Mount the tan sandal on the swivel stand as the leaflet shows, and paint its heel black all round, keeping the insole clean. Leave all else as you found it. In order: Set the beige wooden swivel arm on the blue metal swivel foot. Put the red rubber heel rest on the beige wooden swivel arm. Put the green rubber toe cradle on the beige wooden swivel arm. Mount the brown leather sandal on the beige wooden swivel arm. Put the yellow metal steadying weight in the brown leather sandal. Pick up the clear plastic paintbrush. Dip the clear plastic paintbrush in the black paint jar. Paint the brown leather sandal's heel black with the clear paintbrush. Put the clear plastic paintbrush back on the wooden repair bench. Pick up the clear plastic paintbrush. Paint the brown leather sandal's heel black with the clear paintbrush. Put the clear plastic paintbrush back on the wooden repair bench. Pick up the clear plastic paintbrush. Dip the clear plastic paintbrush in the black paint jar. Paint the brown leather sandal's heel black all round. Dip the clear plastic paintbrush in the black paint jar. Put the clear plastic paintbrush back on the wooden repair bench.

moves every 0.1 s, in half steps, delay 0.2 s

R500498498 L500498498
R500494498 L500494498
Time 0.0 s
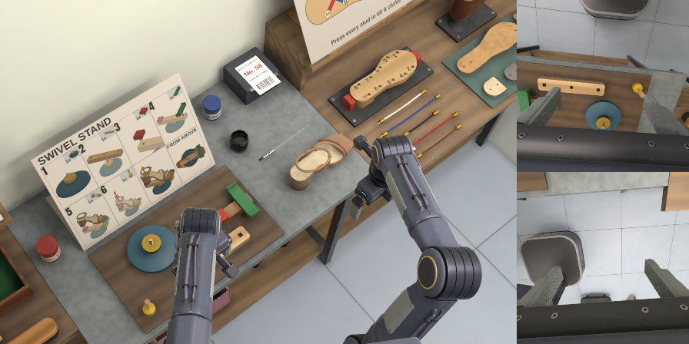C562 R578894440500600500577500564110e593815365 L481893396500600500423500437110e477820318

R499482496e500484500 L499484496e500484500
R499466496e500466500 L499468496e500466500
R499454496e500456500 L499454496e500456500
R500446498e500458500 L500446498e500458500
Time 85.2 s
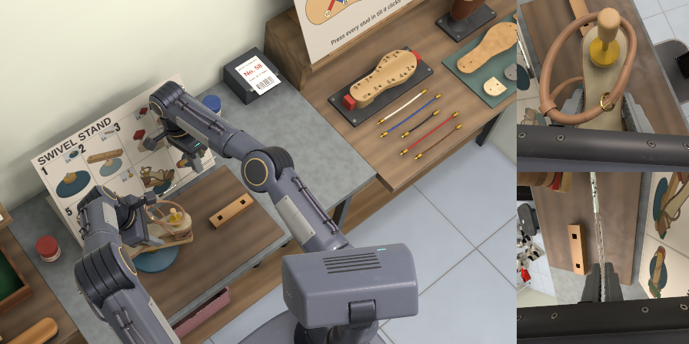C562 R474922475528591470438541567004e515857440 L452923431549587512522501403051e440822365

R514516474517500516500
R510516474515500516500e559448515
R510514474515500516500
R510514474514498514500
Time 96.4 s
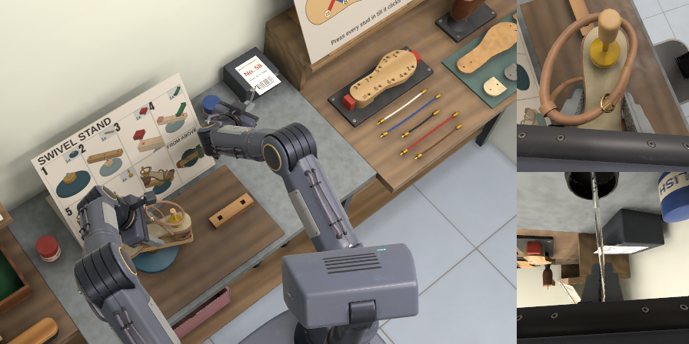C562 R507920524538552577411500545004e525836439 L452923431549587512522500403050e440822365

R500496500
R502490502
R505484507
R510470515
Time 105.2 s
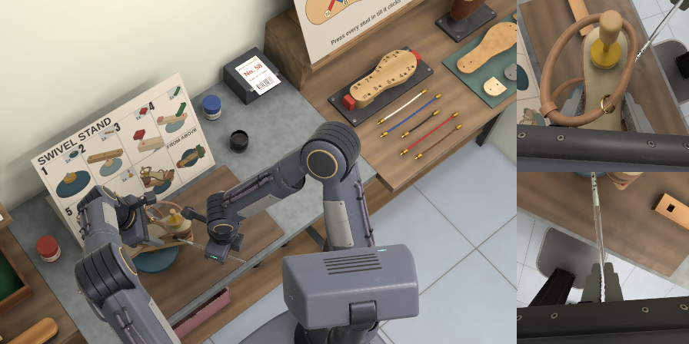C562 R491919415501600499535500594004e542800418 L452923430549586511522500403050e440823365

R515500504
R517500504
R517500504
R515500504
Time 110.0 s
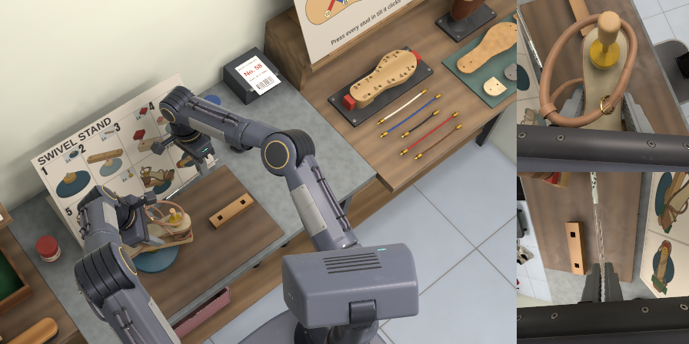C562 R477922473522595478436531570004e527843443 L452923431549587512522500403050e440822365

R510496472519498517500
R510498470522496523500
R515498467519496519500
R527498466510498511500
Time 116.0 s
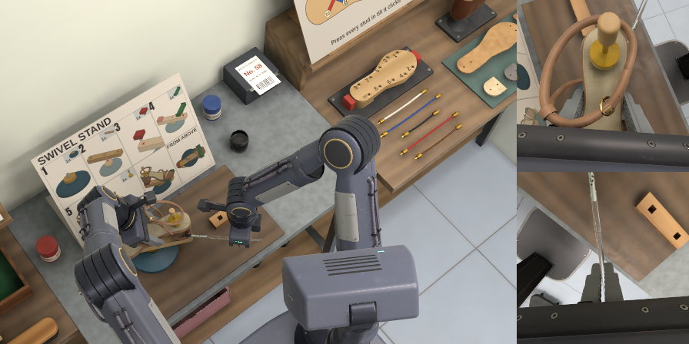C562 R502921427501600500508500600005e551802424 L452923431549586512523500403050e440823365

R496498567502456502500
R489498572502452502500
R481500576502450502500
R473500575502448502500
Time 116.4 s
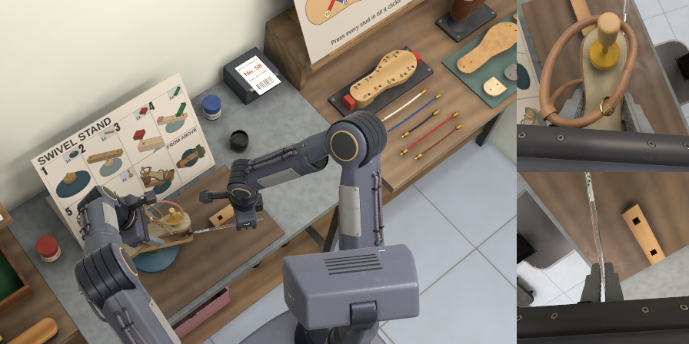C562 R502922439501600499480501598005e555806429 L452923431549587512524500403050e440823365

R463498574502444502500
R452498572502442502500
R443500567502442502500
R433500563500438502500e469562537
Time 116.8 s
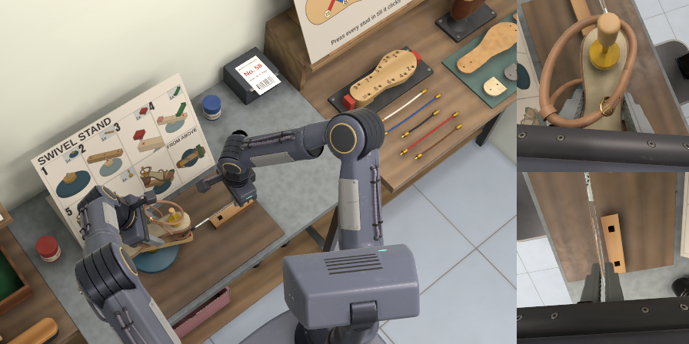C562 R497922454501600500442501581005e555814436 L452923431549587512523500403050e440822365

R421498552501436504500
R411498544501434504500
R432498534501448504500
R492500529500484502500
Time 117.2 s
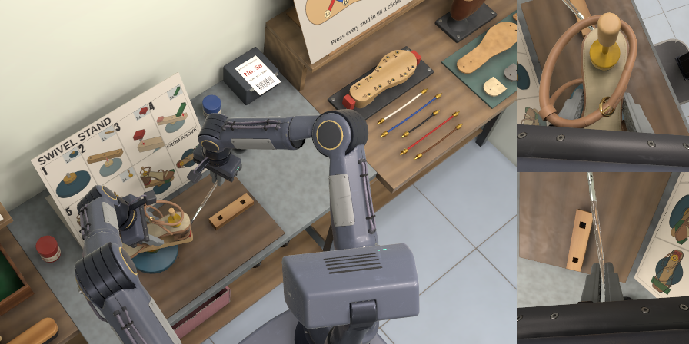C562 R485922468501600500411501546005e549826443 L452923431549587512523500403050e440822365

R536500525495526491500
R556500526485562470500
R535500519480570461500
R497498507481550466500
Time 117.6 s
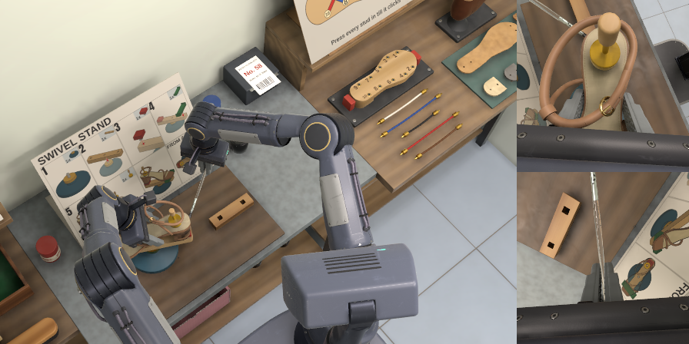C562 R481922475503600499405503532004e545832446 L452923431549587512523500403050e440822365

R471498494484530476500
R465498493485524480500
R467500493485520484500
R479500493490514489500
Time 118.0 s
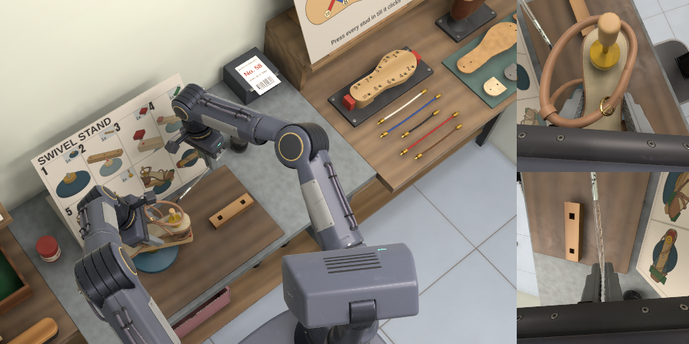C562 R482922477522596480428530563004e530843445 L452923431549587512522500403050e440822365

R491500493495508495500
hold
hold
R502498498
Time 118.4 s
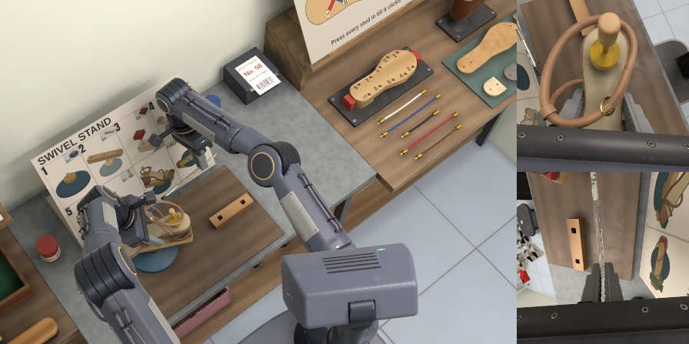C562 R477922477527591470439540568004e518856441 L452923431549587512522500403050e440822365

hold
R502498502502498500500
R513492522512494496500
R529484546521488493500
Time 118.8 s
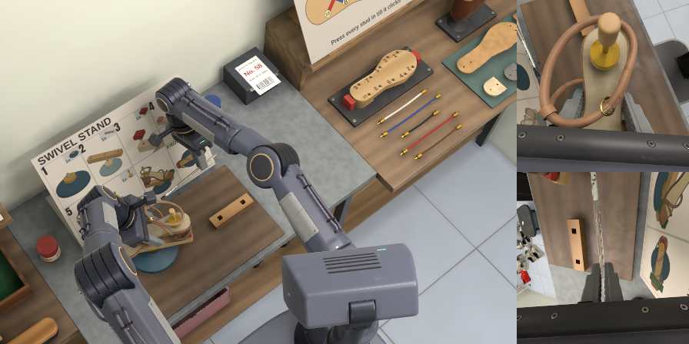C562 R477922477527591470439540568004e518856441 L452923431549587512522500403050e440822365

R546472576535482491500
R557466595545476489500
R562460604553472486500
R562460602554472486500e539438502
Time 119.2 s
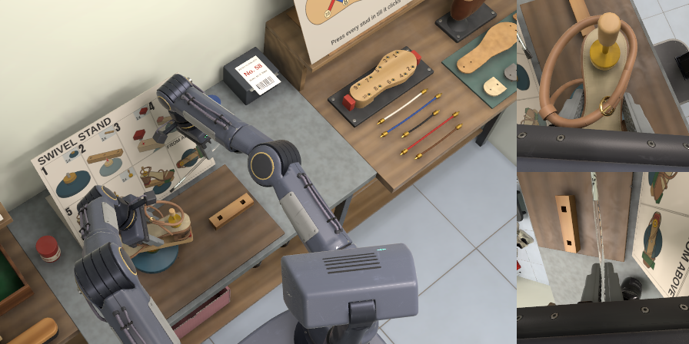C562 R482919486533593486435534568004e519852441 L452923431549587512522500403050e440822365

R559462594553472486500
R559464586553472486500
R558468578553472486500
R560470576555472488500
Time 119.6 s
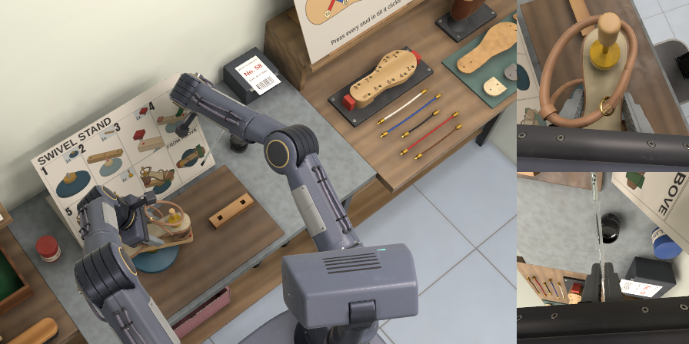C562 R495912508541587528424516563004e528838442 L452923431549587512522500403050e440822365

R553480567549476489500
R541494555539480490500
R521518533525486492500
R503536510512494496500
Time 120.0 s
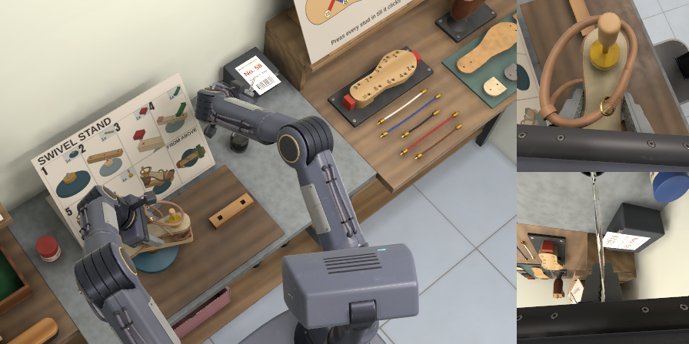C562 R506906523540568561415503552004e533828439 L452923431549587512522500403050e440822365

R492546489504498499500
R489546477
R490538475e489522506
R493524483
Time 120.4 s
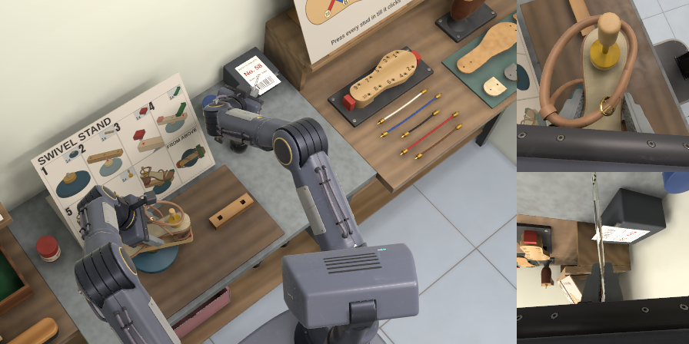C562 R509913528537556574411500545004e530831440 L452923431549587511522500403050e440822365

R499514490
hold
hold
hold
